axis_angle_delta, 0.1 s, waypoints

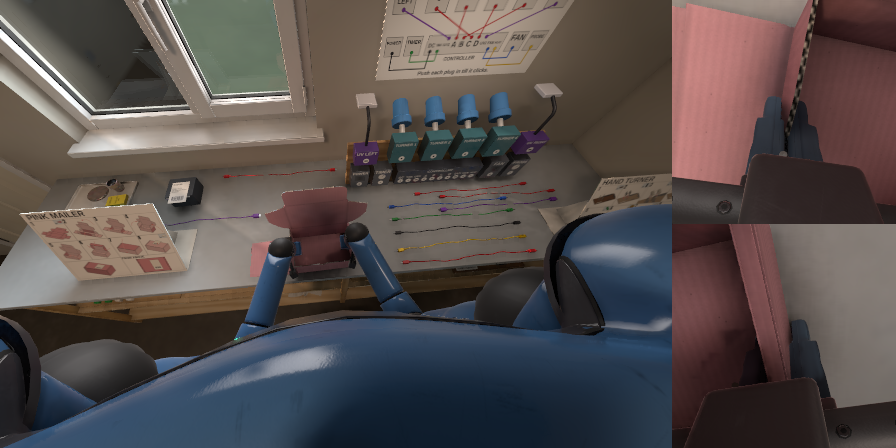R 444 -129 31, 24 -2 -97, -5 -100 0, 13. L 462 109 39, 38 -2 -92, -3 -100 1, 6. Base. Camera 89 -10 887, 48 -8 -88, -16 -99 0

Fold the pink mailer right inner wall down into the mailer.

right position: 0.0 0.0 -1.0; rotation: -0.60 0.64 -0.47 1.3; gripper: 0.7
left position: 0.0 0.0 -0.3; rotation: 0.05 -0.19 0.98 0.3; gripper: 3.0
base: 0.0 0.0 0.0
